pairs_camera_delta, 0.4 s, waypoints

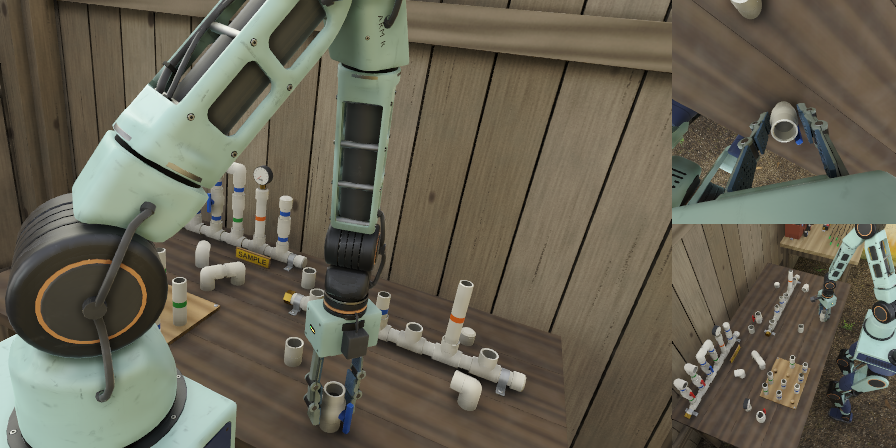R -6 286 687, -10 93 36, 90 -7 44, 48. Base. Camera 564, 12 -92 -37

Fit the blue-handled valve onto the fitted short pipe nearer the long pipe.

position x=+2 y=-13 z=-4 rotation rx=-0.4 ry=+0.4 rz=+0.2 grip=-19 | base forward=+0 left=+0 turn_left=+0.0
